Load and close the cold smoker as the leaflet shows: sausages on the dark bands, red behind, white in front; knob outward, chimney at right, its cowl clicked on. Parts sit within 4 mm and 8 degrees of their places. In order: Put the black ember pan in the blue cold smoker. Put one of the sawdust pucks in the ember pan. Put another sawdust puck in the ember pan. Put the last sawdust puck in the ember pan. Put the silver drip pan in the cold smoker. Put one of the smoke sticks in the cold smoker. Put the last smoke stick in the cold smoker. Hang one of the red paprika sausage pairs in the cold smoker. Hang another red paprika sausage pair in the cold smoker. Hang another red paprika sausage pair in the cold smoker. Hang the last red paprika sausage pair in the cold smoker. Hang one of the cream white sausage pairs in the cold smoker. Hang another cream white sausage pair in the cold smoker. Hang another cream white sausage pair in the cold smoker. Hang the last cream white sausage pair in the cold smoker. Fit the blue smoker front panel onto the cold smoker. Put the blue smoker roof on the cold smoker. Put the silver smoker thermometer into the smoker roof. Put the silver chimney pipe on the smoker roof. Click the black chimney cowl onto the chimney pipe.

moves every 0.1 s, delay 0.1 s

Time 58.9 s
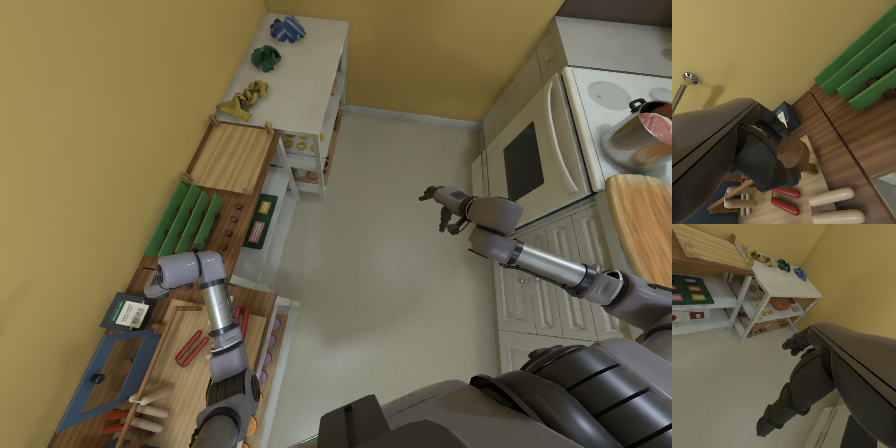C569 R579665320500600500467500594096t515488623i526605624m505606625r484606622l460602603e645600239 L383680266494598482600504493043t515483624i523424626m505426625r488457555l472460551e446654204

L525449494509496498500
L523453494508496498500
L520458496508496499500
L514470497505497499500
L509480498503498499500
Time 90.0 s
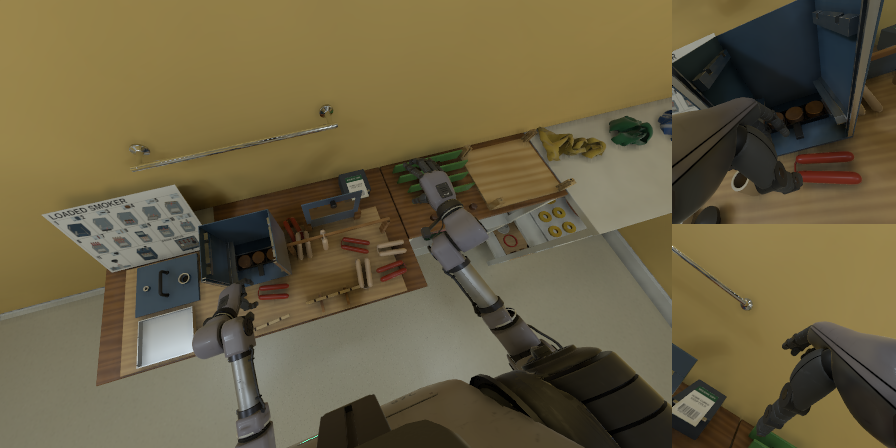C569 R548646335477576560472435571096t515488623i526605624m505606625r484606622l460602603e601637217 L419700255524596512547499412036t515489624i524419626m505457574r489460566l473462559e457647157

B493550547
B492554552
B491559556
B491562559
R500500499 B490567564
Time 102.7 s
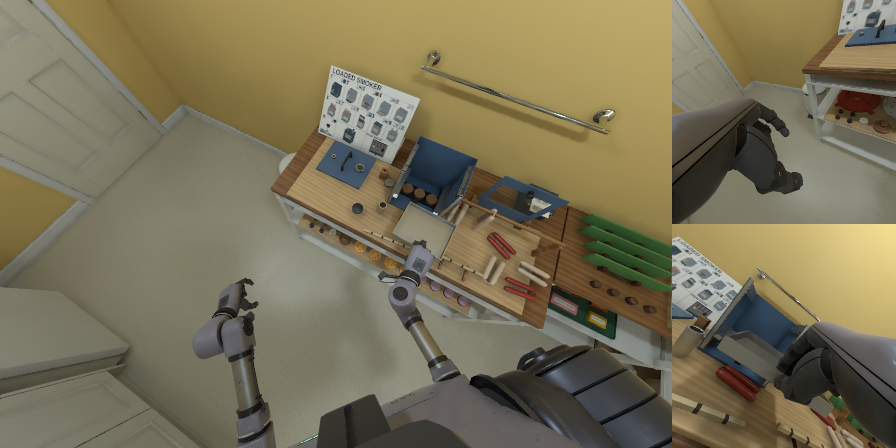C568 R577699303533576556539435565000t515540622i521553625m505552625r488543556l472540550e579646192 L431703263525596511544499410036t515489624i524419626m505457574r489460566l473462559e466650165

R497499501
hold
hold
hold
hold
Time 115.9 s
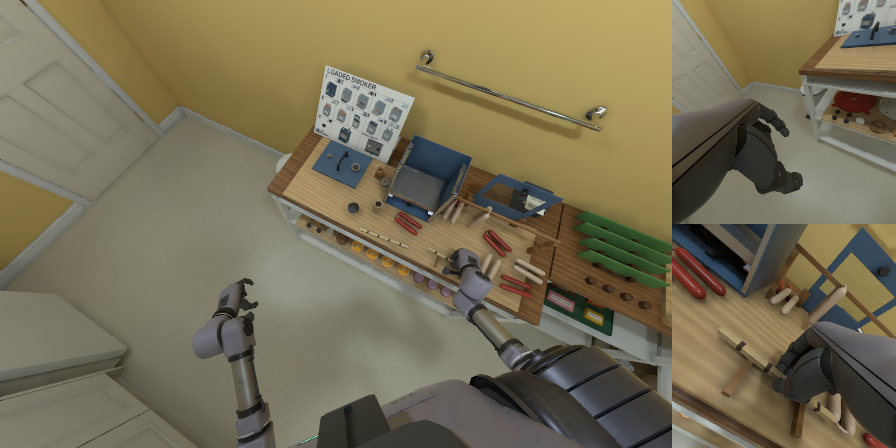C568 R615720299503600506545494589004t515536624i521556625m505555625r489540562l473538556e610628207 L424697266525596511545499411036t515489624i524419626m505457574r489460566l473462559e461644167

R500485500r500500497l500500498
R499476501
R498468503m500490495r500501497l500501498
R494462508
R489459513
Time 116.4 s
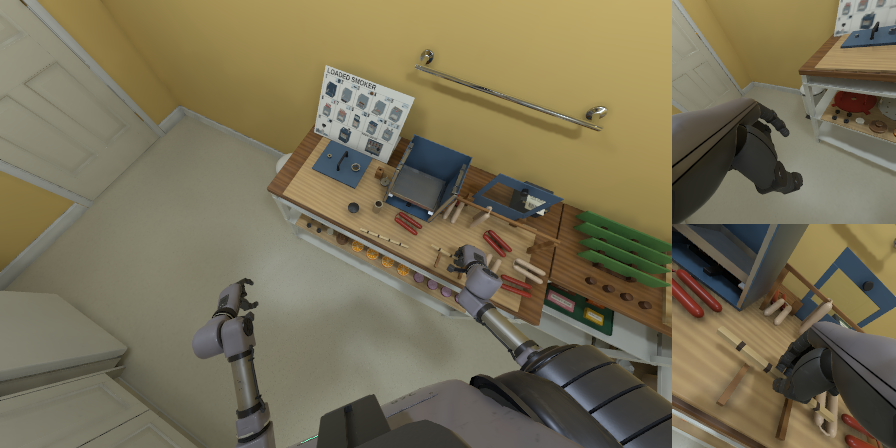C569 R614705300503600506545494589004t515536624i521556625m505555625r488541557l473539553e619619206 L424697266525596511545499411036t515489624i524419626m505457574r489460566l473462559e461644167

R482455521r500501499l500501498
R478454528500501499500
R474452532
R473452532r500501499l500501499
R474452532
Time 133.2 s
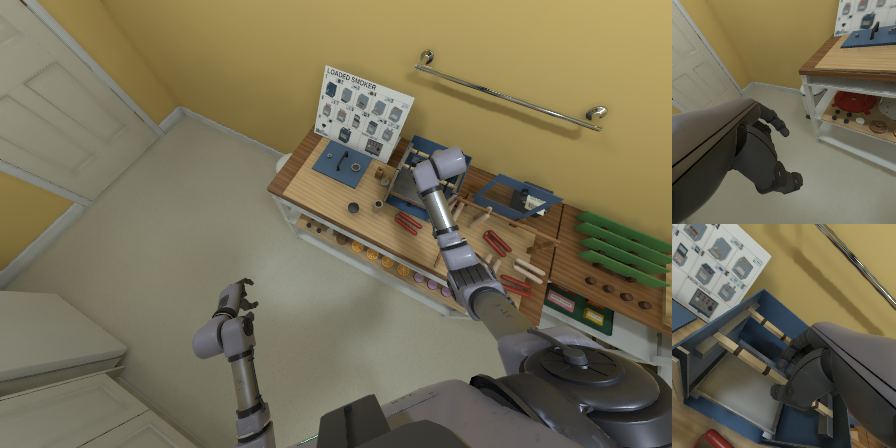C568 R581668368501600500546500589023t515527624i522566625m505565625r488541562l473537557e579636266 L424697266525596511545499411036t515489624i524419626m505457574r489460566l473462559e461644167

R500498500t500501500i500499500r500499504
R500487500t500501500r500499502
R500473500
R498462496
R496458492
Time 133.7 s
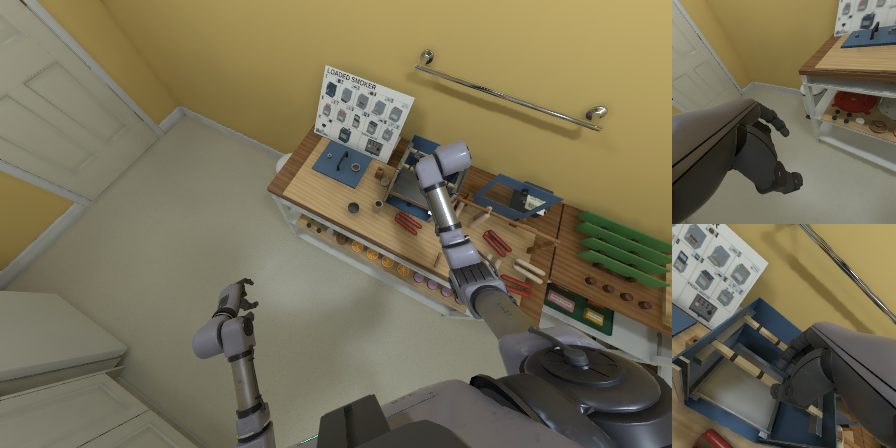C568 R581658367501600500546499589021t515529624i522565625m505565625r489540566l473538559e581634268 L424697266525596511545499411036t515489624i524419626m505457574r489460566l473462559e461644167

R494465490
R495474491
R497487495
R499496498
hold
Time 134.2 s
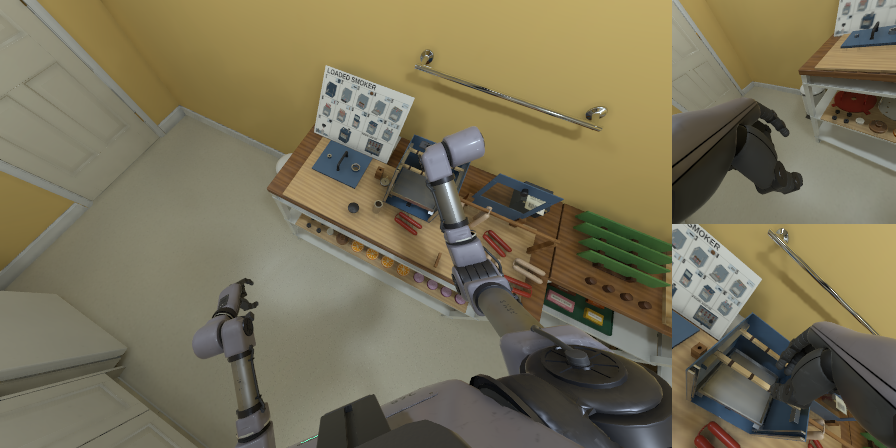C568 R579646364501600500546499589021t515529624i522565625m505565625r489540566l473538559e582633269 L424697266525596511545499411036t515489624i524419626m505457574r489460566l473462559e461644167

R500500500
hold
hold
hold
R500500501
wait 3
Rt500499500i500502501
Rt500491502i501512503m500492494
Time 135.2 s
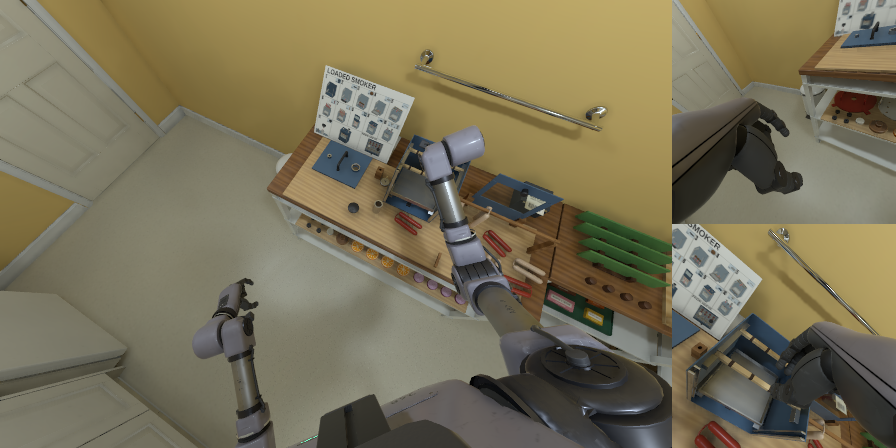C568 R579646364501600500546500589021t515529624i522565625m505565625r489540566l473538559e582633270 L424697266525596511545499411036t515489624i524419626m505457574r489460566l473462559e461644167

Rt500476502i503526502m500481477
Rt500466499i503533499m500480461
Rt500470497i502526497m500490460
Rm500497478
Rm500499492
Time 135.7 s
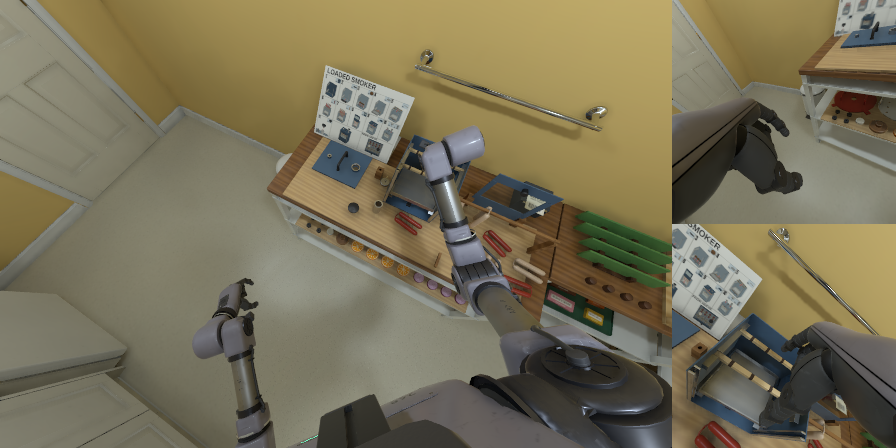C568 R579646364501600500546500589067t515490624i526602625m505543578r489540566l473538559e582633270 L424697266525596511545499411036t515489624i524419626m505457574r489460566l473462559e461644167

Rm500500496
hold
R500501497t500506501i500499500m500501498
R498508488500502500500t500510501i499495500
R496518478500504500500t500511501i499493500
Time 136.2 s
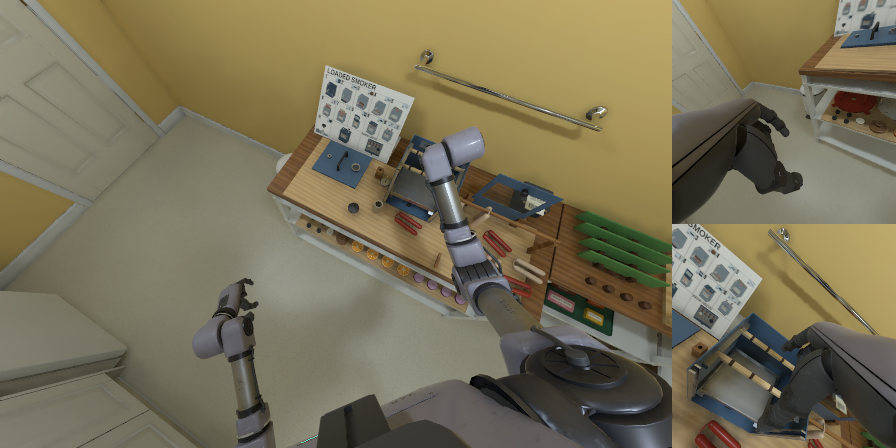C568 R579647362502600500547499588061t515494624i525598627m505543574r489540566l473538559e582634268 L424697266525596511545499411036t515489624i524419626m505457574r489460566l473462559e461644167

R494528469501506501500t500510500i499494499
R494536464501508501500t500505500
R496542464501509501500t500505500i500495499
R497546468501509501500i500497500
R500549473501509501500t500501500i500501500
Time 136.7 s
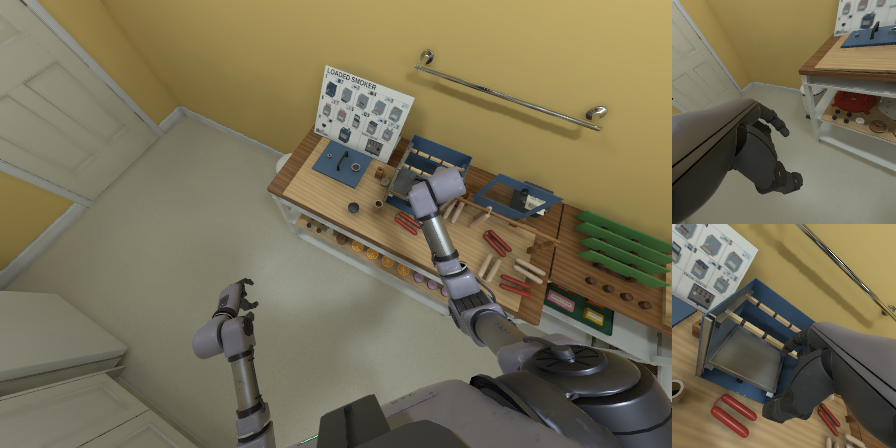C569 R576667345500600502559499581046t515505624i524589626m505543574r489540566l473538559e580643247 L424697266525596511545499411036t515489624i524419626m505457574r489460566l473462559e461644167

R503551477501509501500t500508500i499494500m500500499r500500499l500500499
R506553483501509501500t500501500i500499500m500501500r500500501l500500501
R507554488501508501500t500503500i500497500m500501500r500500501l500500501
R508549493501507501500t500497500i500501500m500500501
R509543496501506501500
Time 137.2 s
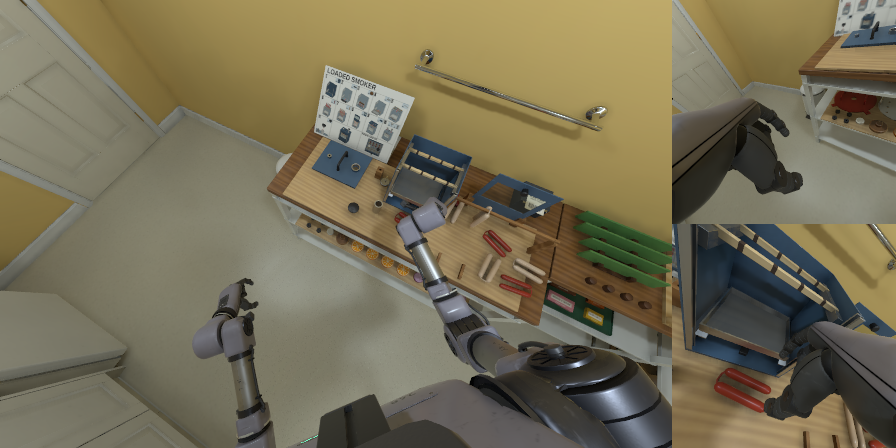C569 R579695336499600503571499571041t515508624i524586626m505544574r489540566l473538560e577645236 L424697266525596511545499411036t515489624i524419626m505457574r489460566l473462559e461644167

R507533499501505501500
R504522500501504500500
R502511500t500499500
hold
hold
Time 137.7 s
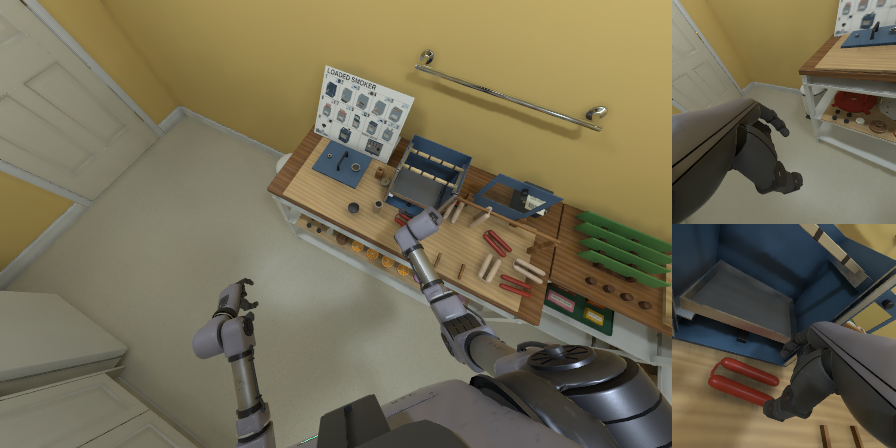C568 R581705336498600504575498566044t515506624i524587626m505544575r489540566l473538560e575645237 L424697266525596511545499411036t515489624i524419626m505457574r489460566l473462559e461644167

hold
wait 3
R500511500
R500523501
R499529501
R499528501i500499500
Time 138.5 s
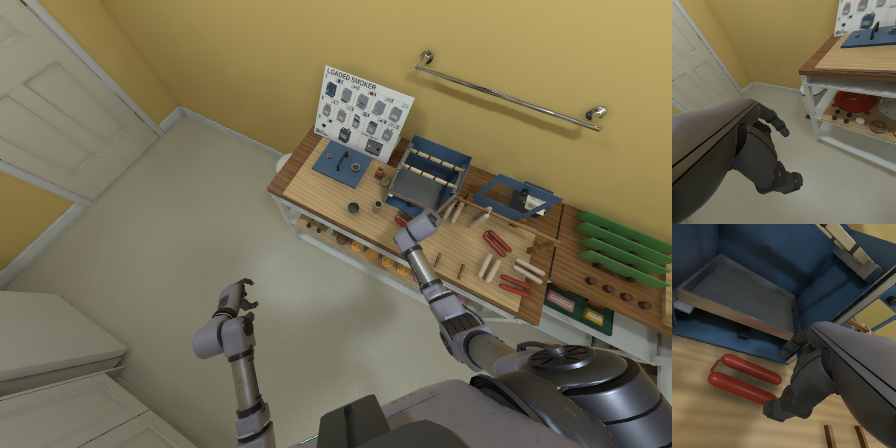C568 R581710336498600504575498566044t515506624i524587626m505544575r489540566l473538560e574645238 L424697266525596511545499411036t515489624i524419626m505457574r489460566l473462559e461644167

R500524500t500499500i500501500
R500520500501499501500t500508500i499492500m500500498r500500499l500500499
R500511501t500499500i500499500m500500499
R500504500t500499500
Rt500499500i500502500m500500501
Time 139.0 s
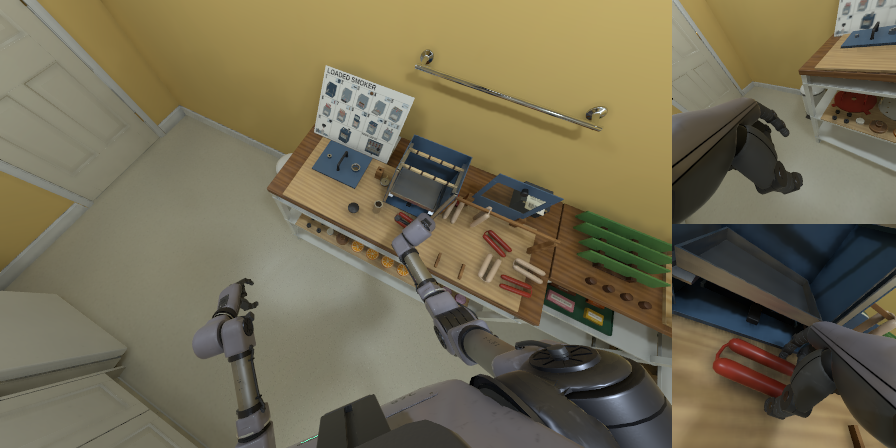C568 R581721337498600505574499567040t515508625i524583626m505544574r489540566l473538559e571645241 L424697266525596511545499411036t515489624i524419626m505457574r489460566l473462559e461644167

Rr500500501
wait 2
Rt500501500i500498500
Rt500503500i500496500
Ri500496500
Ri500496500
Rt500502500i500499500
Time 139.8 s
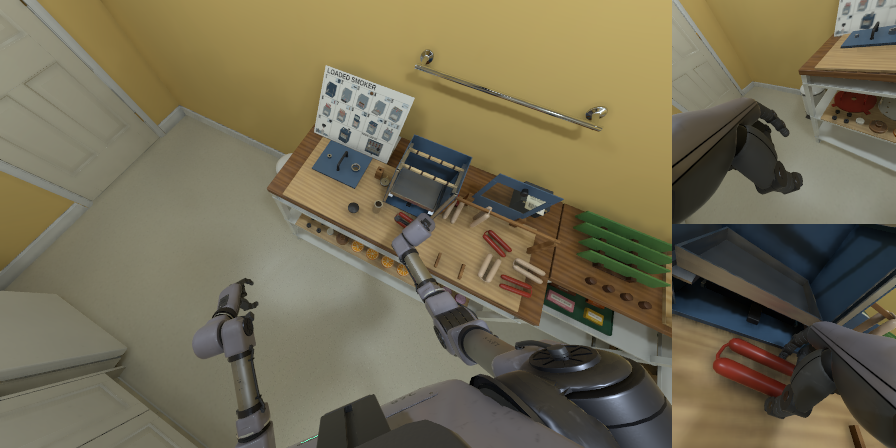C568 R581721336498600505574499567037t515510625i524581626m505544574r489540566l473538559e571646241 L424697266525596511545499411036t515489624i524419626m505457574r489460566l473462559e461644167

Rt500499500i500499500
Rt500505500i499493499m500500499r500500499
Rt501512499i499487498m500500497r500500497l500500497
Rt501516498i499485497
Ri499486498m500500497r500500497
Rt502517498i499484497m500500497r500500497l500500498
Rm500500497r500500497l500500498
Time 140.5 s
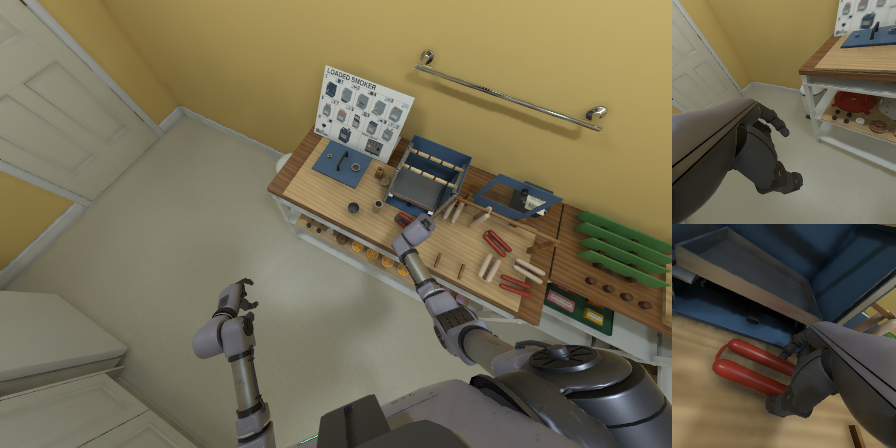C568 R581721336498600505574498567034t514512624i523578625m505544571r489540563l473538556e571646241 L424697266525596511545499411036t515489624i524419626m505457574r489460566l473462559e461644167

R499499498500501500500m500500497r500500497l500500498
R498497495m500500497r500501497l500501498
R495497490500502500500
R493498485500502500500m500500497r500501498l500501498
R492500486
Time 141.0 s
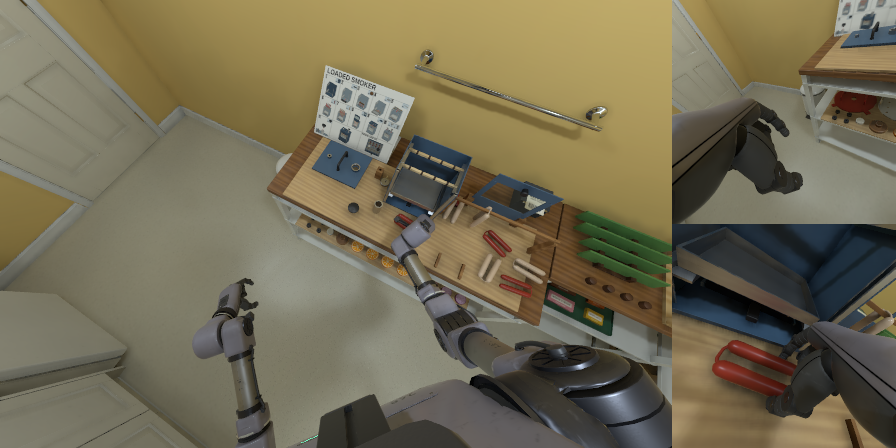C568 R580720333498600505576498565034t514512624i523578625m505544566r488541558l473539553e571646237 L424697266525596511545499411036t515489624i524419626m505457574r489460566l473462559e461644167

R495503490500499500500m500501497r500501498l500501498
R498503496500497500500
R500502498
hold
hold
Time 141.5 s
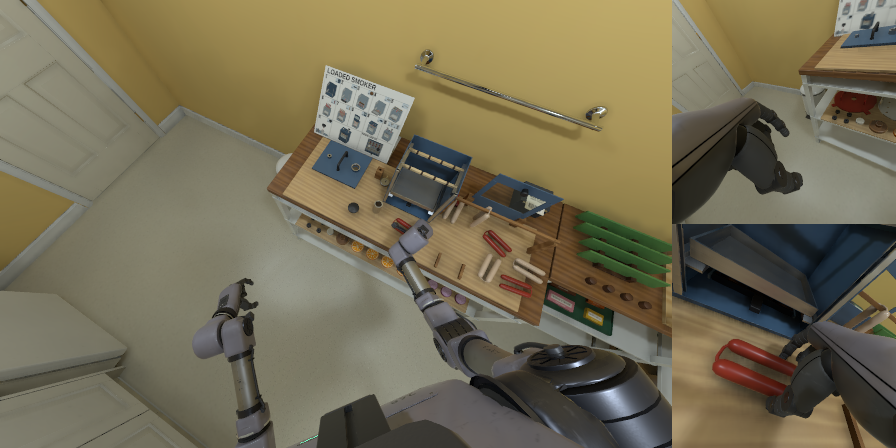C568 R578721330498600505574498567034t514512624i523578625m505545563r488542556l472540551e571646234 L424697266525596511545499411036t515489624i524419626m505457574r489460566l473462559e461644167

Rt502512499i499488498r500501500
Rt501504500i500496500r500501500
Rt500499500i500501500r500499500
Rr500499500
hold
Rt500499500i500501500
Rt500497500i500503500
Rt501494500i501507500m500499503r500499503l500499502
Rt501496500m500499507r500499505l500499504
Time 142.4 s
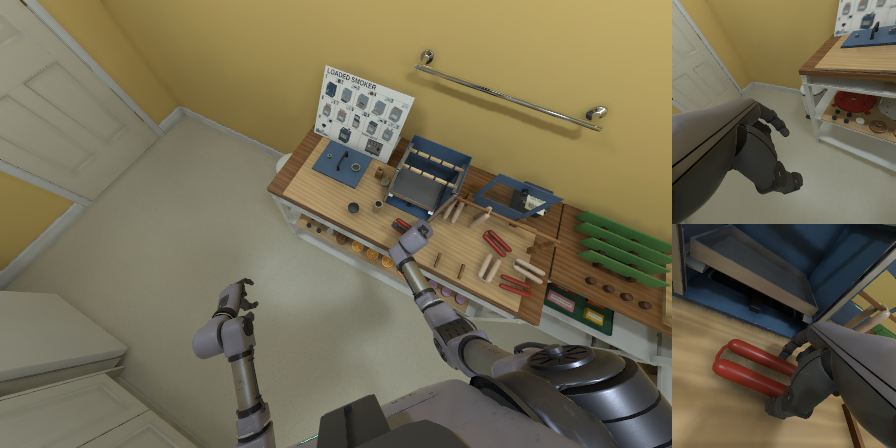C568 R578721330498600505574498567040t514508624i524582625m505545563r488542556l472540551e571646234 L424697266525596511545499411036t515489624i524419626m505457574r489460566l473462559e461644167

Rt500499500i500503500m500498507r500498506l500499505
R500498500t500501500m500500506r500499506l500499505
R500488500m500500504l500499504
R500478500t500498500i500502500m500501503r500500503l500499503
R499472501m500500502
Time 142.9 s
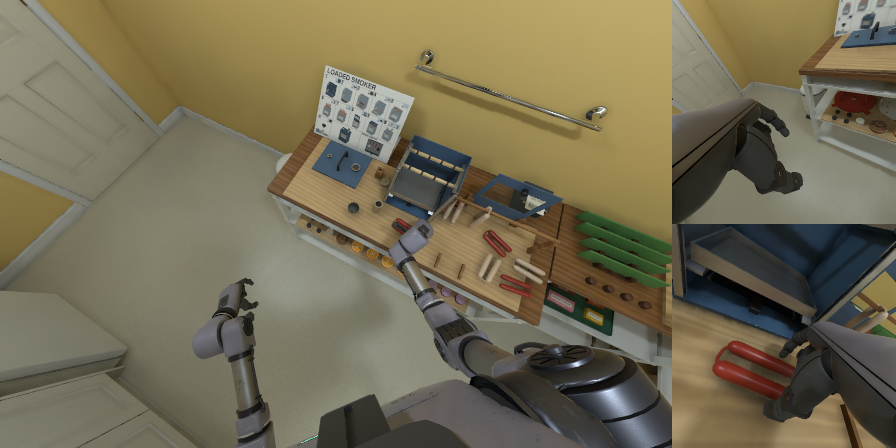C568 R578718330498600505574498567044t515506624i524587625m505543573r489540565l473538558e572646232 L424697266525596511545499411036t515489624i524419626m505457574r489460566l473462559e461644167

R496472502499499499500
R490478507498494497500
R483486513496488495500
R477491518495485493500
R476494519496485493500
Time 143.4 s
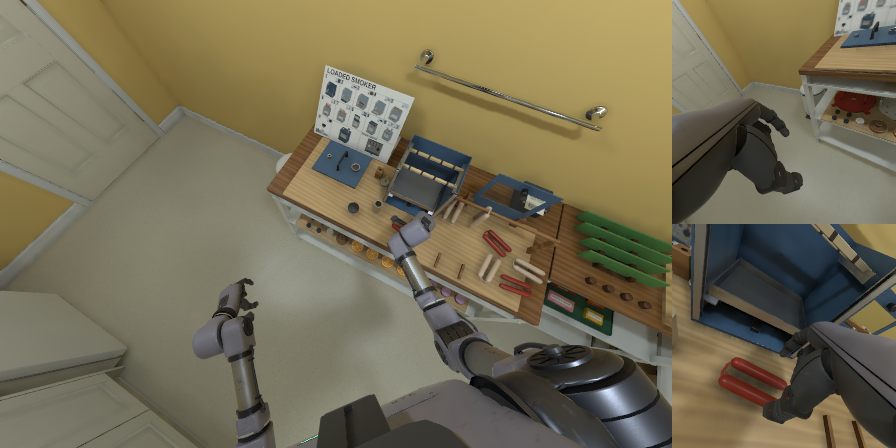C569 R574707332501600502568498574047t515504624i524589625m505543574r489540566l473537559e570646233 L424697266525596511545499411036t515489624i524419626m505457574r489460566l473462559e461644167

R480496515497488495500
R487498510497491496500
R494499505
hold
R500500500
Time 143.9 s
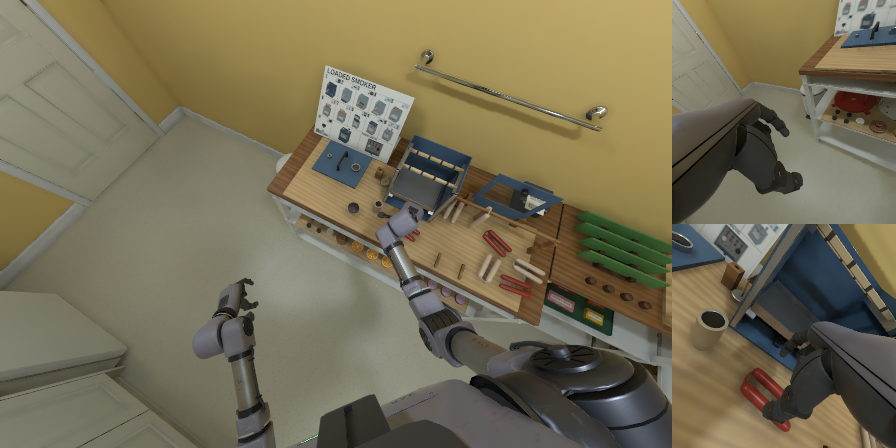C568 R566705339511599497552497585047t515504624i524589625m505543574r489540566l473537559e562646240 L424697266525596511545499411036t515489624i524419626m505457574r489460566l473462559e461644167

hold
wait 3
R501512500
R501523500
R501529499
R501528500501501500500t501501500i500498500
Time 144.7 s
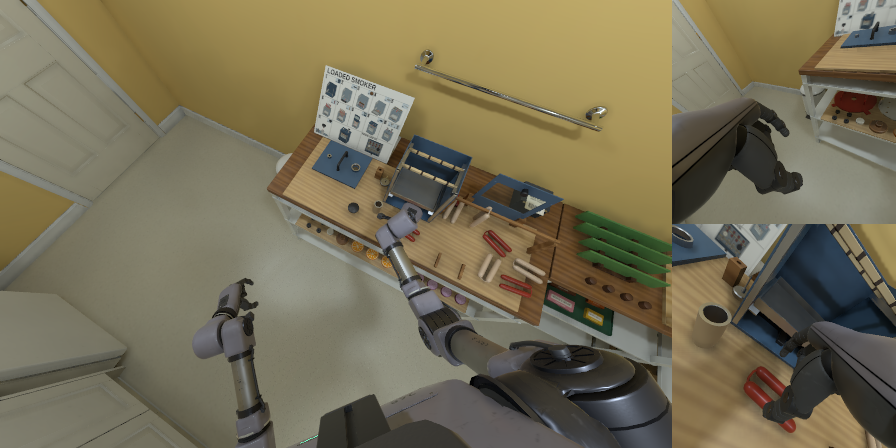C568 R566711339510599497552497585047t515504624i524589625m505543574r489540566l473537559e562646241 L424697266525596511545499411036t515489624i524419626m505457574r489460566l473462559e461644167

R501524500t501504500i500495500
R500519500t500504500
R500511499t500504500i500495500
Rt500512500i499488500m500500498r500501498l500501498
Rt500501500i500501500m500500501r500500501l500500501
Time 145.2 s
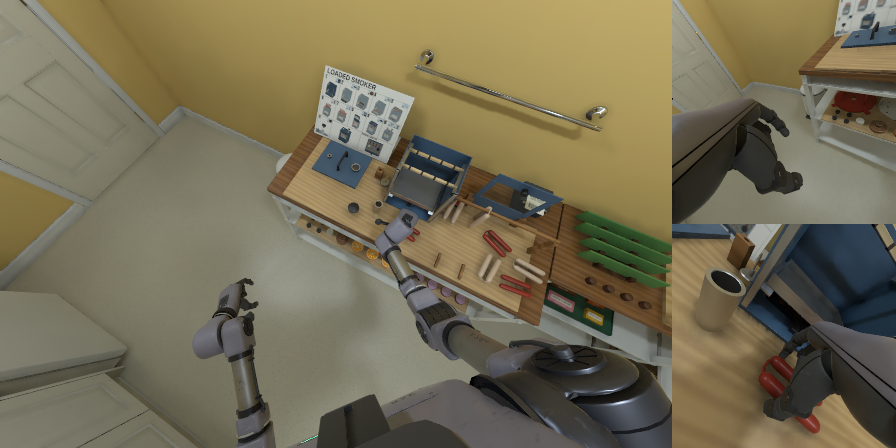C568 R566721339510599498553496585040t515508624i524584625m505543574r489540566l473537559e561646244 L424697266525596511545499411036t515489624i524419626m505457574r489460566l473462559e461644167

Rt500498500m500500501r500500501l500500501
Rt500498500i500498500
Rt500503500i499492500m500500498r500500498l500500499
Rm500500497r500500497l500500497
Rt500499500i500499500m500500501r500500501l500500501
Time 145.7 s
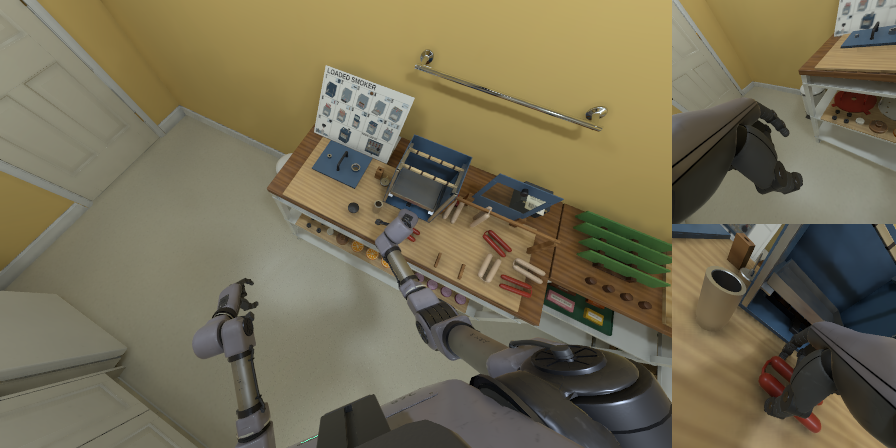C568 R566721339510599498553496585036t515510625i523578626m505543573r489540565l473538559e561646243 L424697266525596511545499411036t515489624i524419626m505457574r489460566l473462559e461644167

Rt501504500i500497500m500500501r500500501l500500501
Rm500500498r500501499l500501499
Rr500500497l500500497
Rt500505500i500495499m500500497r500500497
Rm500500498r500500497l500500498
Rm500500498r500501498
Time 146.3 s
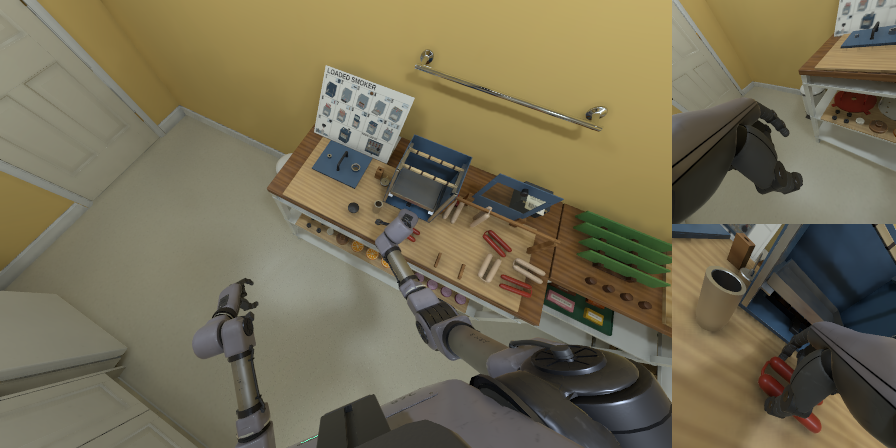C568 R566721339510599498553496585035t515510625i523578626m505543570r489540562l473538556e561646243 L424697266525596511545499411036t515489624i524419626m505457574r489460566l473462559e461644167

hold
R500499500
R502493499
R503485498501500500500
R505480495504500499500
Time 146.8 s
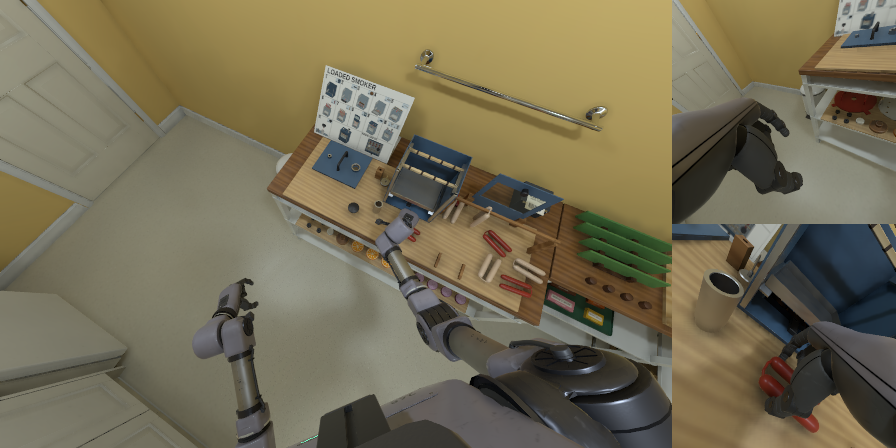C568 R567719339510599498553496585035t515510625i523577625m505543569r488541561l473538555e561646243 L424697266525596511545499411036t515489624i524419626m505457574r489460566l473462559e461644167

R506478493509500498500
R509473490513500497500
R510467488516500496500
R510465489516499496500
R508466492513499497500
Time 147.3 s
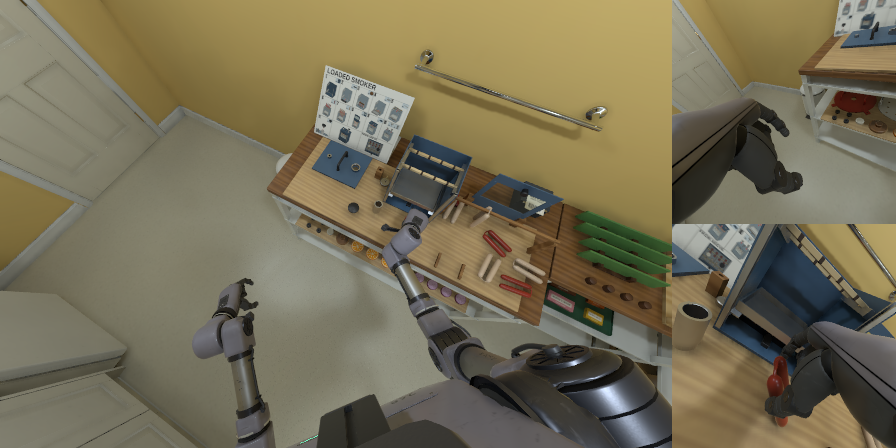C568 R571703334516596521552474581035t515510625i523577625m505543569r488541561l473538555e568647226 L424697265525596511545499411036t515489624i524419626m505457574r489460566l473462559e461644167

R505462497508500498500
R502458502
R500452510501500501500
R499449516501500501500
R498446519501500501500
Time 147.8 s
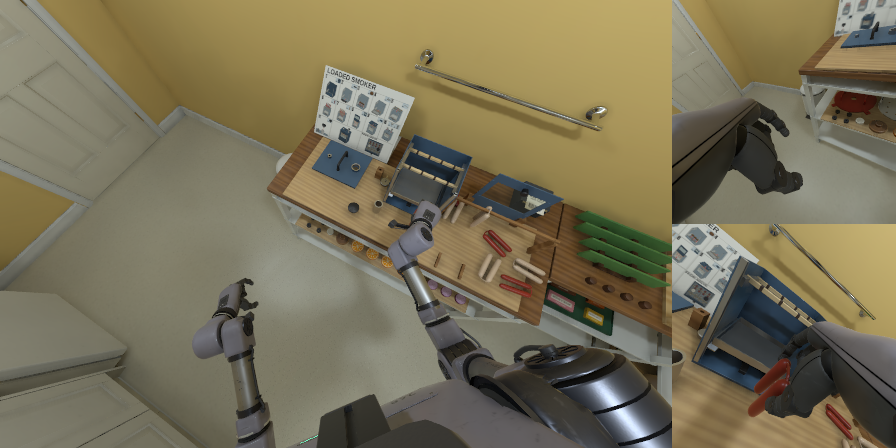C569 R573679337516594529552467579034t515510625i523577625m505543569r488541561l473538555e572646224 L424697266525596511545499411036t515489624i524419626m505457574r489460566l473462559e461644167

R497444520501500502500
R498444520500501502500
R499444522500501502500
R499447526
R500451531501500502500
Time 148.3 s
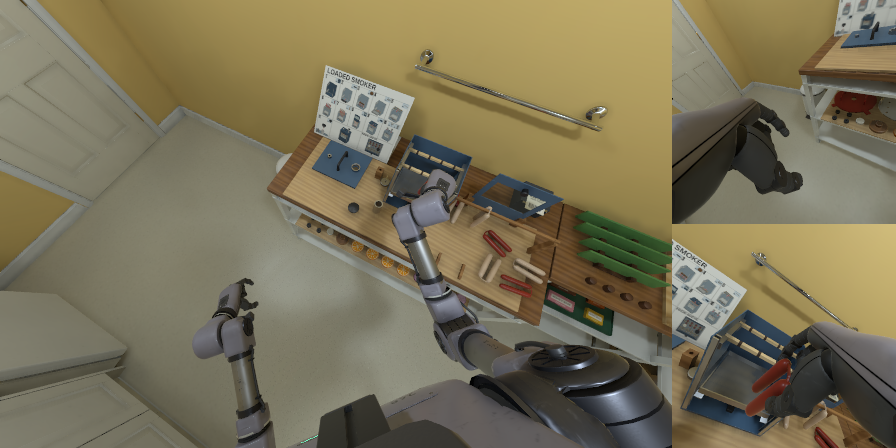C568 R572652347513595529553468578034t515510625i523577625m505543569r488541561l473538555e571646238 L424697266525596511545499411036t515489624i524419626m505457574r489460566l473462559e461644167

R501458540501500502500
R503467547501500502500
R504479554501501502500
R506491556501501502500
R506502554501500502500
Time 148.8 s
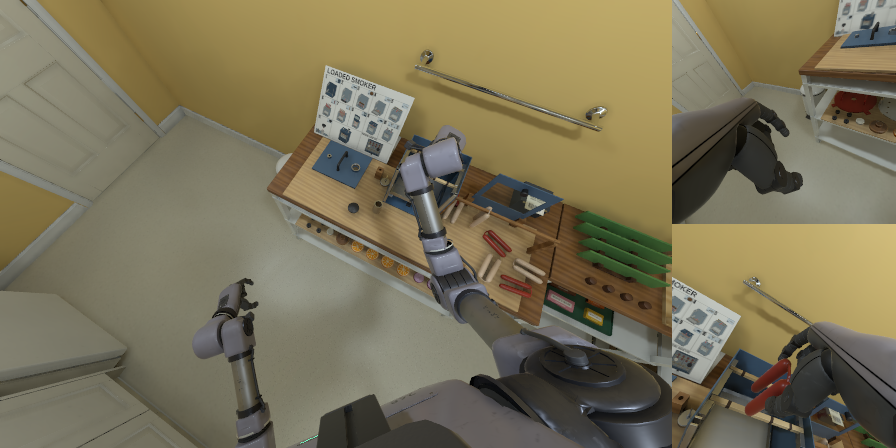C568 R573635374509595530555470578034t515511625i523577625m505543569r488541561l473538555e569636270 L424697266525596511545499411036t515489624i524419626m505457574r489460566l473462559e461644167

R506508548501500502500
R505510536
R503508523
R502506512
R500503504501500500500
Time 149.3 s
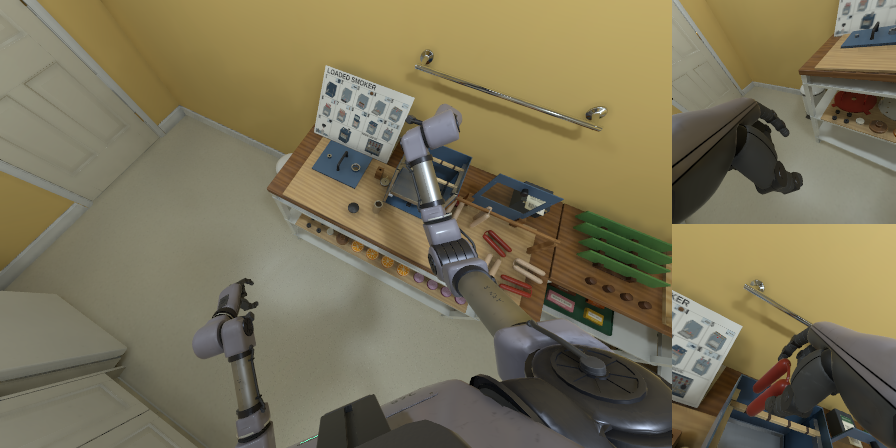C568 R576638391507595531556471578034t515511625i523577625m505543569r488541561l473538555e567629281 L424697266525596511545499411036t515489624i524419626m505457574r489460566l473462559e461644167

hold
hold
hold
hold
hold
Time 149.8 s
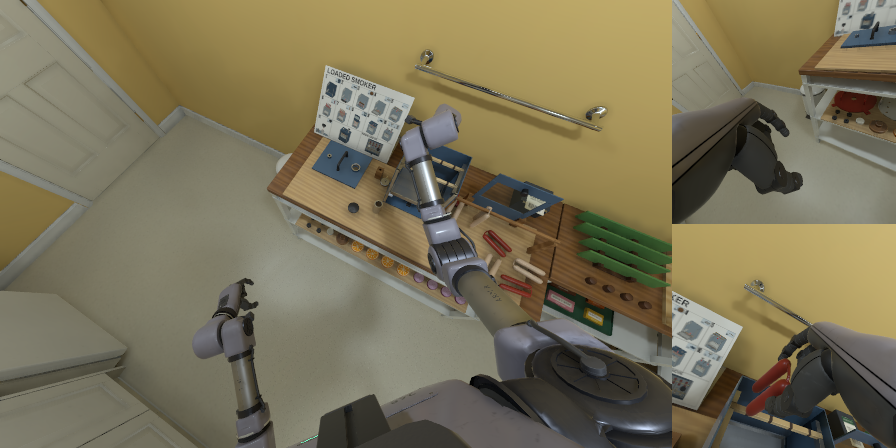C568 R575638392507595531556470577034t515511625i523577625m505543569r488541561l473538555e567629281 L424697266525596511545499411036t515489624i524419626m505457574r489460566l473462559e461644167

R500503501497502500500t501508500i500495500m500501499r500500499l500501499
R499506503493504500500t501508499i500494499m500501498r500500498l500501498
R498509505491504500500m500500497r500501498
R499512505491504500500i500493499m500500497r500501498l500501498
R500522504494503500500
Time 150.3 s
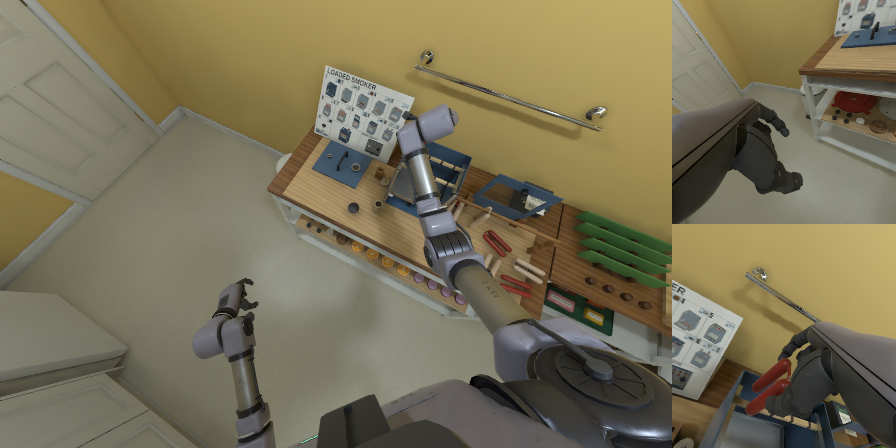C568 R575642393508598520560479577033t515512624i523577625m505544565r488542558l472539553e563625286 L424697266525596511545499411036t515489624i524419626m505457574r489460566l473462559e461644167

R500530503497502500500
R500535501
R501534501
R501535501
R501534501
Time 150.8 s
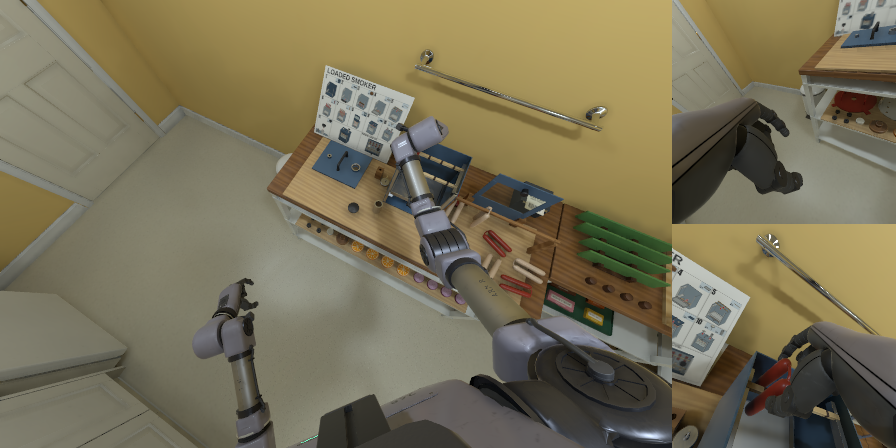C568 R576660394509598517562481577034t515512624i523577625m505544565r488542558l472540552e561626285 L424697266525596511545499411036t515489624i524419626m505457574r489460566l473462559e461644167

R500529501
R501522501
R501517501
R500513500
R500507500
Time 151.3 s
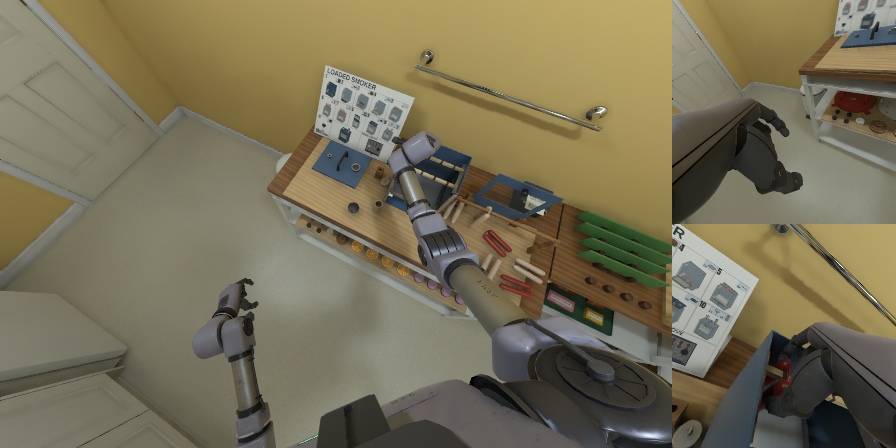C569 R576672394509598517561481577034t515511624i523576625m505544565r488542558l472540552e560626285 L424697266525596511545499411036t515489624i524419626m505457574r489460566l473462559e461644167

hold
hold
hold
Rt500504500i500497500
Rt499500500i500499500
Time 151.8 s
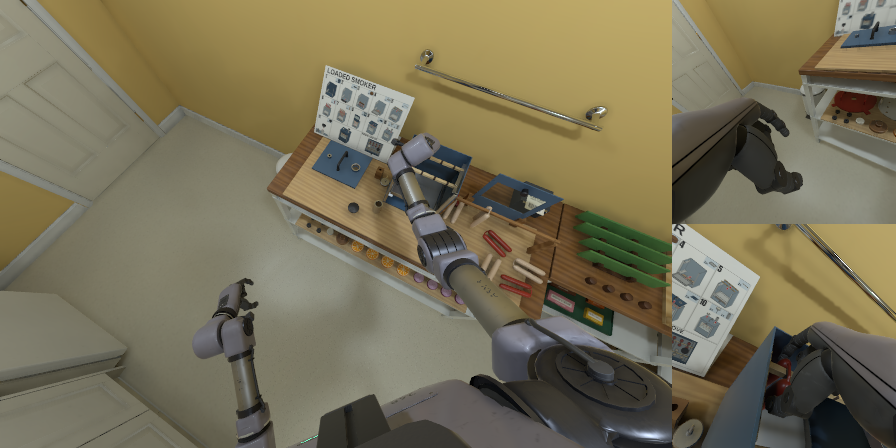C569 R576672394509598517561481577034t515511624i523577625m505544565r488542558l472540552e560626285 L424697266525596511545499411036t515489624i524419626m505457574r489460566l473462559e461644167

Rt500499500i500501500
hold
Rt501499500i500501500
Ri500502500
Rt500499500i500503500
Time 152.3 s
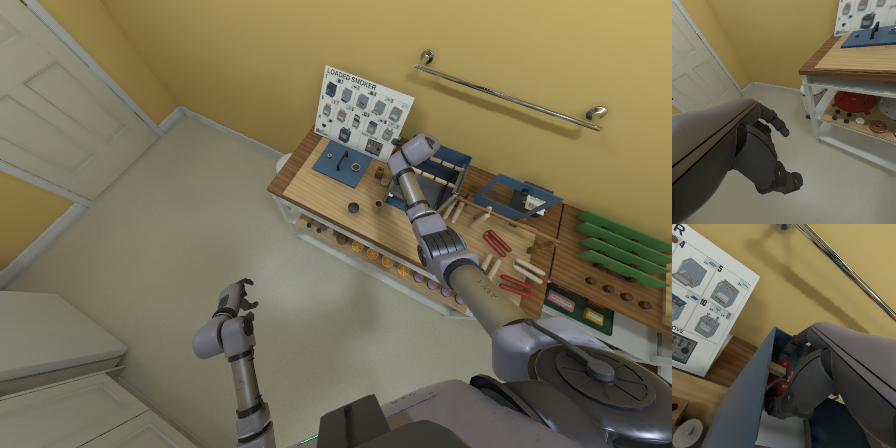C569 R576672394509598517561481577037t515509624i523577626m505544565r488542558l472540552e560626285 L424697266525596511545499411036t515489624i524419626m505457574r489460566l473462559e461644167

hold
Rt500498500i500505500
Rt500498500i500506500
Ri501506500
Rt500501500i501507500
Rt500501500
